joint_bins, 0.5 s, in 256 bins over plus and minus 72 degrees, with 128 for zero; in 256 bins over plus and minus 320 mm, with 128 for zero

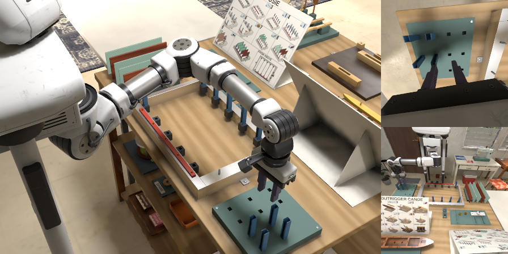R joints -18 100 89 106 79 89 83, 632 -280 132, -1 1 -100, -15 99 1, 35. Torso joints 616. Base. Camera 87 -824 992, 38 66 -65, 86 -50 0

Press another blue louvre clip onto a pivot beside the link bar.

134 121 137 124 137 122 138 81 128 128 128 128
